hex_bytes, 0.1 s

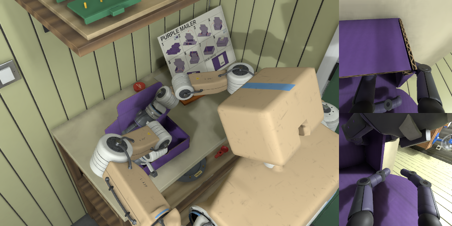R -173 934 710, -70 61 -37, -37 -76 -54, 22, tips 0 -20 146, 0 19 147. L -144 1031 684, -39 85 36, -75 -7 -66, 3, tips 0 14 146, 0 -6 142. Base. Camera 1053, 0 74 67, 100 0 0

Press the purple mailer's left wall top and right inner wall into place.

800800800800800800D1A800800800800800800800800800800800800FFF800800800800800800800800800
